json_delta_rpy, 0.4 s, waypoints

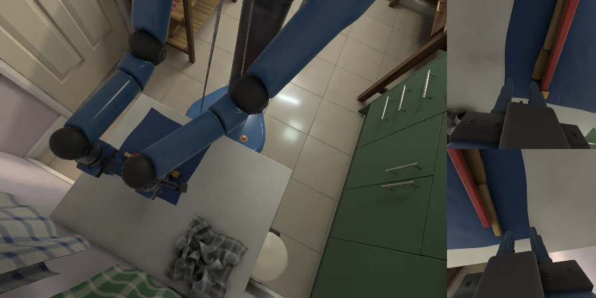R 614 -203 834, 1 0 -100, 100 0 1, 32. L 596 -33 834, 0 -1 -100, -100 -1 0, 32. Base. Camera 605 140 1521, -30 -6 -95, -45 89 8

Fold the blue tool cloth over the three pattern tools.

{"right": {"position": {"x": 4.5, "y": 9.5, "z": -17.0}, "rotation": {"roll": 0.0, "pitch": 0.6, "yaw": -0.1}}, "left": {"position": {"x": 18.6, "y": 15.7, "z": -16.7}, "rotation": {"roll": 0.1, "pitch": -0.1, "yaw": -0.3}}, "base": {"forward": 0.0, "left": 0.1, "turn_left": 0.0}}
